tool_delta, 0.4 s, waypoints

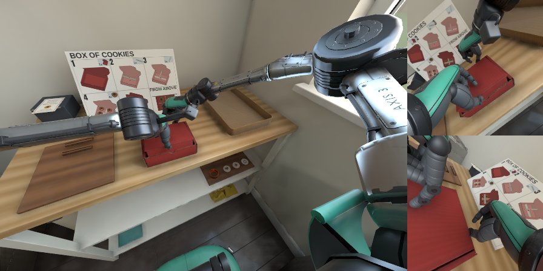R -125 376 463, -26 96 6, -93 -26 24, 7, tips 16 31 125, 15 62 126, 7 44 75, -10 41 66, -22 39 60. L -104 342 315, 11 99 9, 24 6 -97, 18, tips 16 -22 124, 15 -66 125, 7 -43 68, -10 -41 61, -21 -40 55. Base. Camera 432, 3 70 71, 100 -5 0

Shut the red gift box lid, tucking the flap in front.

R500500501500500500501t501499500i500500500m500500499r500500499l501500499 L498504517500500500498t500499500i500500499m500500504r500501503l500500502 B500500500
